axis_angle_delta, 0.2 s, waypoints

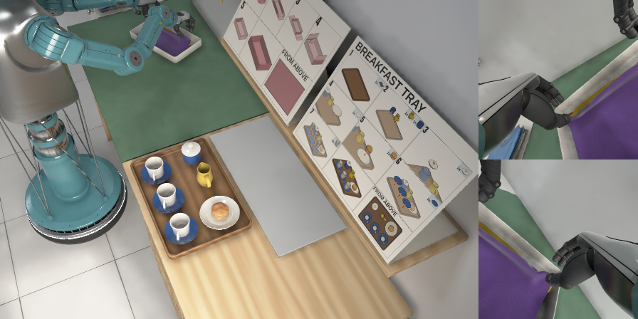R 682 -109 76, 20 2 -98, 97 9 20, 28, tips 15 26 125, 21 69 126, 4 68 126. L 663 86 71, 20 2 -98, -97 -10 -21, 28, tips 15 -25 125, 21 -69 125, 4 -68 125. Base. Camera -411 -1564 1392, 44 46 -77, 71 -70 -1

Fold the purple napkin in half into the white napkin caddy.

right position: -1.0 -0.1 1.5; rotation: -0.03 1.00 -0.02 0.8; gripper: 2.8; thumb: 0.0 -0.1 0.0; index: 0.0 0.0 0.0; middle: 0.0 0.0 0.0
left position: -0.9 -0.1 1.7; rotation: 0.00 1.00 0.04 0.8; gripper: 2.9; thumb: 0.0 0.0 0.0; index: 0.0 0.0 0.0; middle: 0.0 0.0 0.0
